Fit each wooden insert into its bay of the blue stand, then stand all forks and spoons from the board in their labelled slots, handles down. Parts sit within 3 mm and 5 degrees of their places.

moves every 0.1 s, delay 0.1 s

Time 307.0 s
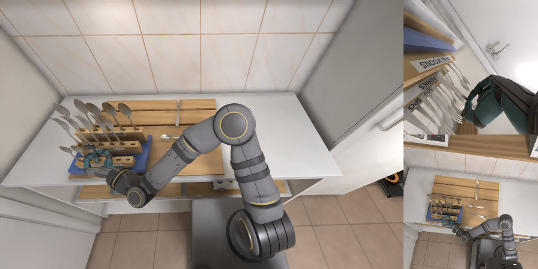C553 R415612320462488592408497462000t515531590i516545592m505537555e519572314 E498553

R496500504490519499500
R497501504491518499500
R498503503493514499500
R499505502
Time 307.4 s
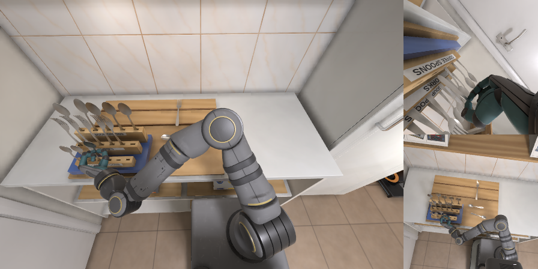C553 R415613321481497598402495481000t515531590i516545592m505537555e512575312 E498553

R500507502
R501507502
R501505502499500500500
R501502501
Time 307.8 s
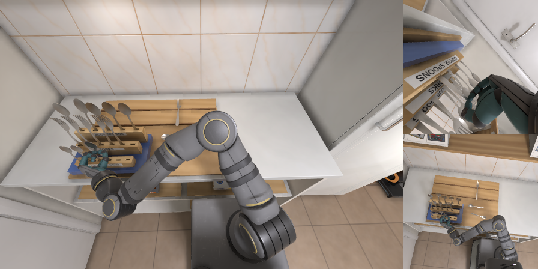C553 R414615322486500599401495486000t515531590i516545592m505537555e509577312 E498553

hold
hold
hold
R501507502498500500500
R501515503496500500500e497509506
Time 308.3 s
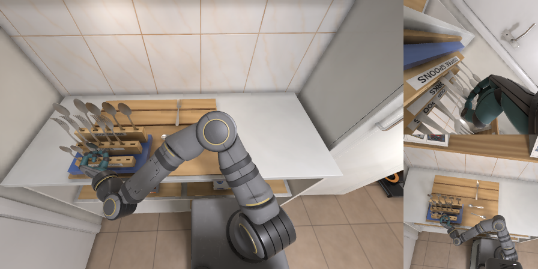C553 R414615322486501599401495486000t515531590i516545592m505537555e509577312 E498553

R501520503497500500500e495512506
R501520502500500500500e493512505
R501516501
R501511501
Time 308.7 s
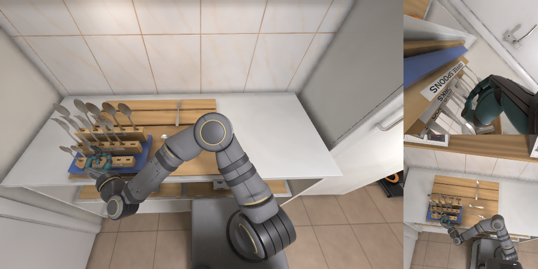C553 R414621323486503599401495486000t515531590i516545592m505537555e508580313 E498553

R501506501499500500500
R501503500497500500500
R501501500
hold
